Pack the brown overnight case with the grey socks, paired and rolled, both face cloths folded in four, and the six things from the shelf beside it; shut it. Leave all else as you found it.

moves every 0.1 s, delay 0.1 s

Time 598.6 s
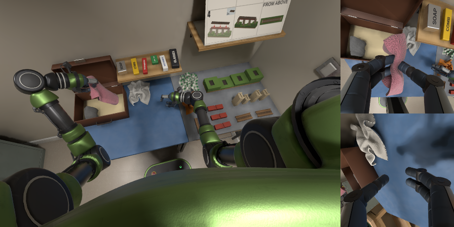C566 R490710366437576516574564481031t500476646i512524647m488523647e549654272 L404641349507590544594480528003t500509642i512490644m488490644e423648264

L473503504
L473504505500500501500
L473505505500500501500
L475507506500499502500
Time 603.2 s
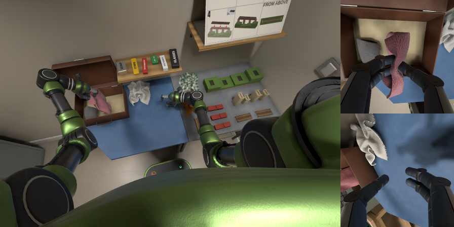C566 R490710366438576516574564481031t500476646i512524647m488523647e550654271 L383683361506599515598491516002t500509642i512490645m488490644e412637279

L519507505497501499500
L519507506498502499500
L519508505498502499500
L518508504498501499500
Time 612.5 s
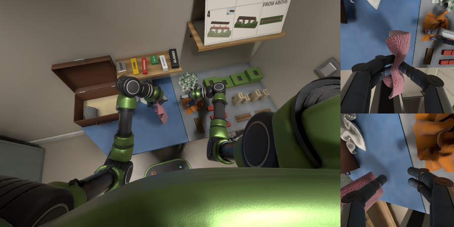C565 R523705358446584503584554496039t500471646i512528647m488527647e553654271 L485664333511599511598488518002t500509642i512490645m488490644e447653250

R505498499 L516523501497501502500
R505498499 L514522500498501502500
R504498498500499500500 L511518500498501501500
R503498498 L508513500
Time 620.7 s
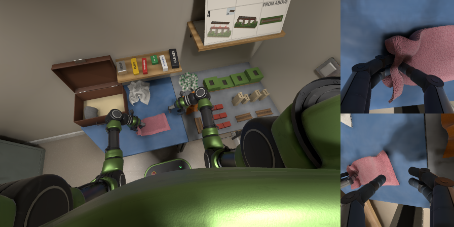C566 R506710347466594497594534510042t500470646i512529647m488529647e550655265 L446730327510599502598490516002t500509642i512490645m488490645e442655242

R480511481501496492500
R480512481501496492500
R481513480502495491500
R481514479502495490500
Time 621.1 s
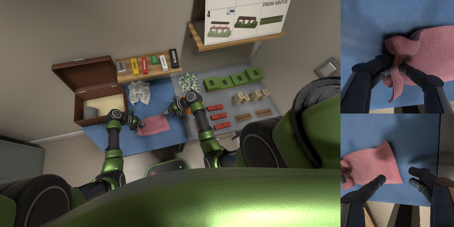C566 R499714341476597497596525515043t500470646i512529647m488529647e550655262 L446730327510599502598490516002t500509642i512490645m488490645e442655242

R481515478502495489500
R481517478502495489500
R483518479503495489500
R484519481503495490500
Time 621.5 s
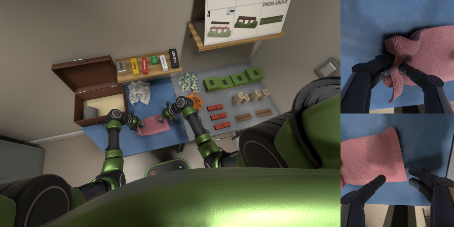C566 R493720334488599498597512521043t500470646i512529647m488530647e551655260 L446730327510599502598490516002t500509642i512490645m488490645e442655242

R488520485502496491500
R491519490502496492500
R494518494
R497515496
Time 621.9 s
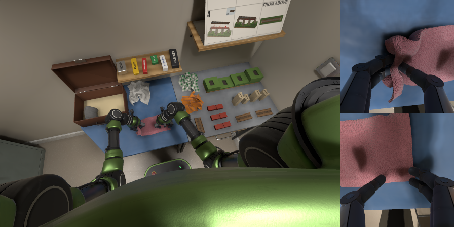C566 R489727329500600500596500526043t500470646i512529647m488530647e550655261 L446730327510599502598489516002t500509642i512490645m488490645e442655242

R499510497500500499500
R500504498
Rt500498500
hold
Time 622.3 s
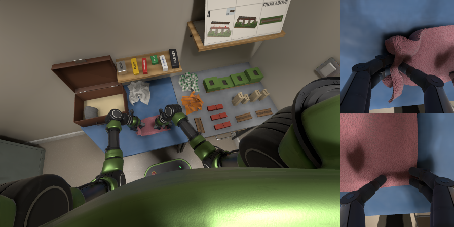C566 R488730328502600501596497527042t500471645i512530647m488530647e550655262 L446730327510599502598490516002t500509642i512490645m488490645e442655242

hold
Rt500497500i500500499
hold
R501503498t500497501
Rt500497501m500500499
hold
hold
Rt500496501
Ri500501501
Rt500496502
Rm500500501
Rt500495502
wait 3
R501503499499500500500
R501503499499500501500t500494501
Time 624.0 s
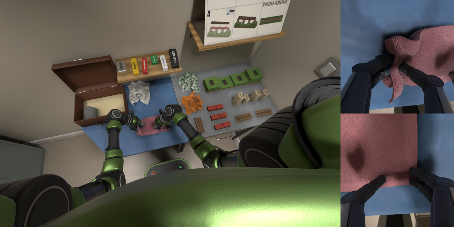C566 R488730328502600501596498527043t500470646i512530647m488530647e550655262 L446730327510599502598490516002t500509642i512490645m488490645e442655242

R501503499499500502500
R501503498499500502500
R501502498
Rm500501499
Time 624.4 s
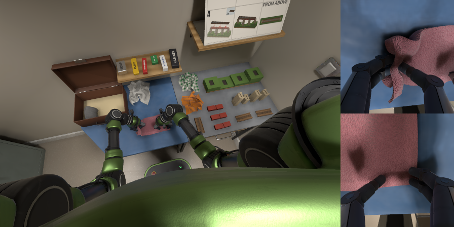C566 R488730329500600500596500527043t500469646i512530647m488529647e550655262 L446730327510599502598490516002t500509642i512490645m488490645e442655242

Rt500495500
R500503498500499500500
Rm500501500
hold
hold
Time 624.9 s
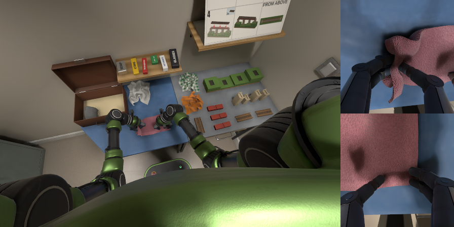C566 R488730328499600500596501528045t500467645i512529646m488530646e550655262 L446730327510599502598489516002t500509642i512490645m488490645e442655242

Rt500503500i500498500m500498501
R500502498t500512497i500491498m500492499
R499502498t500521494i500484496m500485497
R498502498t500528489i500477493m500479493
R497502498t500524491i500480494m500481494
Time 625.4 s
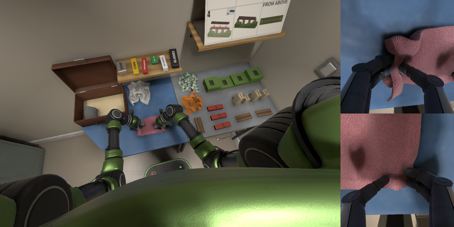C566 R488731328499600500596501528022t500481642i512520644m488520644e550655262 L446730327510599502598489516002t500509642i512490645m488490645e442655242

R497501499t500513496i500487497m500488497
R497501499t500503501i500493499m500494500
R498502499t500500503i500495500m500496501
R497502498t500499503i500496500m500497501
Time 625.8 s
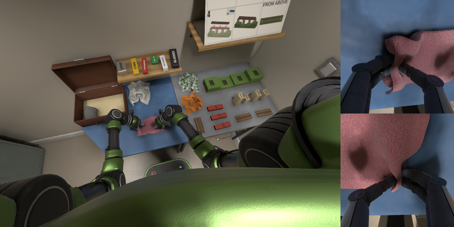C566 R487731328499600499596501528007t500490640i512514644m488514644e550655262 L446730327510599502598490516002t500509642i512490645m488490645e442655242

R497503498t500499502m500498500
R497503498t500501501i500494499m500496499
R497503498t500502500i500493499
R497502497t500505499i500491498m500494499
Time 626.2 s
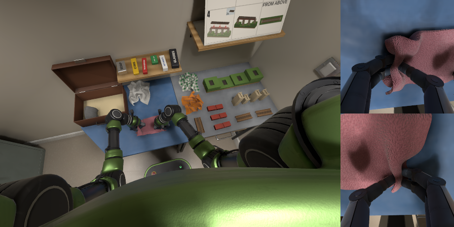C566 R485731328499600500596501528008t500489642i512515645m488513645e549655263 L446730327510599502598490516002t500509642i512490645m488490645e442655242

R497503497t500512495i500485495m500488496
R497503497t500516492i500482492m500484494
R497502497t500518491i500480492m500482493
R497502498i500480491
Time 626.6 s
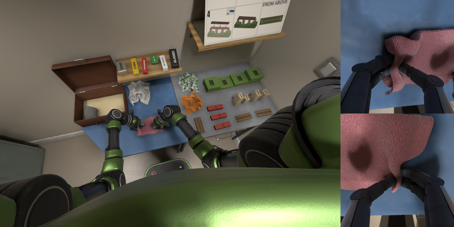C566 R484731327499600500596501528005t500491641i512513645m488512645e549655263 L446730327510599502598490516002t500509642i512490645m488490645e442655242

R497502498t500518491m500483493
R498503498i500480491
hold
hold
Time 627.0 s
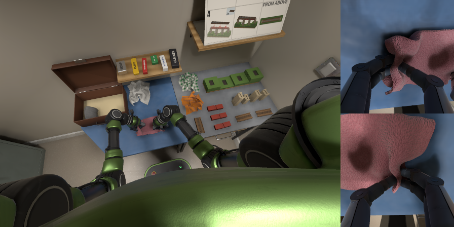C566 R484731327499600500596501528004t500491641i512513646m488512645e549655263 L446730327510599502598490516002t500509642i512490645m488490645e442655242

R500502498
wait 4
R500498499500500501500
R500495500500501503500
R500491501500501505500m500482492
R500486502500501506500
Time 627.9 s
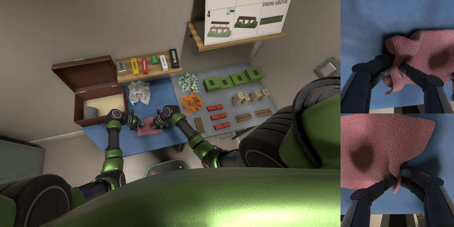C566 R483730327498600500596502528004t500491641i512513646m488512645e549655263 L446730327510599502598489516002t500509642i512490645m488490645e442655242

R500483504500500507500
R500481505500500507500i500480491
R499482506500500508500
R499484507500500507500
